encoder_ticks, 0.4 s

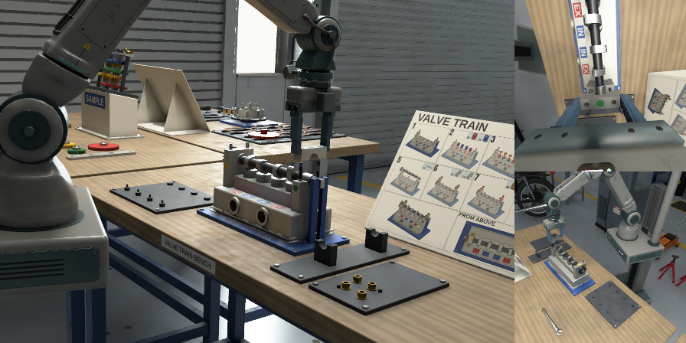R joints 5 29 13 92 -7 60 -99, 593 42 1025, -1 0 -100, 95 32 -1, 69. Torso joints 528. Base. Camera 50 -1123 1244, 34 92 -21, 94 -34 4
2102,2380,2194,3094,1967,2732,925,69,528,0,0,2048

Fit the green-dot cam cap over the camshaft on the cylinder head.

2102,2382,2194,3098,1966,2725,925,60,528,0,0,2048
